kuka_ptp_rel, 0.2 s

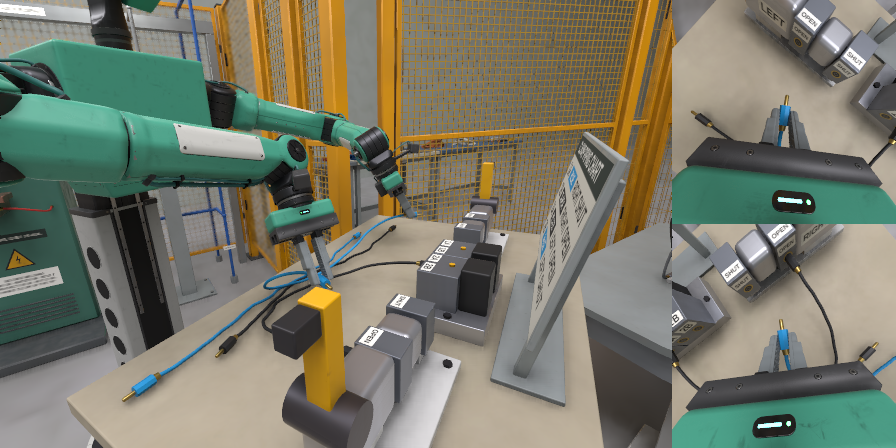R joints 83 22 -100 102 -127 88 115, 614 -67 108, 44 -20 -88, -49 -87 -5, 14. L joints 65 57 -77 107 -133 78 78, 638 354 108, 44 20 -88, 43 -90 1, 14. Torso joints 675. Camera 884 -474 352, -48 83 -30, 87 49 -5

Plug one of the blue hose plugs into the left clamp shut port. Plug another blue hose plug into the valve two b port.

R: PTP_REL {A1 -0.03, A2 -3.35, A3 0.20, A4 -3.71, A5 -0.76, A6 -4.00, A7 -6.46}
R: GRIP(0.2)
L: PTP_REL {A1 0.31, A2 -0.91, A3 0.07, A4 -2.51, A5 2.03, A6 -5.09, A7 -8.81}
L: GRIP(0.0)
